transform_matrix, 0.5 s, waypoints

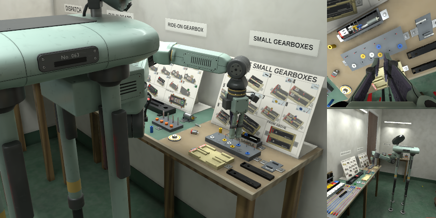R 640 -81 81, 0 0 -100, -42 -91 0, 11. Base. Camera -285 -774 628, 60 71 -37, 76 -65 -1
matrix: 0.907 -0.422 0.004 0.640 -0.422 -0.907 0.001 -0.081 0.003 -0.003 -1.000 0.081; gripper: 0.011
base: 0.000 0.000 0.000

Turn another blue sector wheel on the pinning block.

matrix: 1.000 -0.007 0.004 0.639 -0.007 -1.000 0.002 -0.084 0.004 -0.002 -1.000 0.078
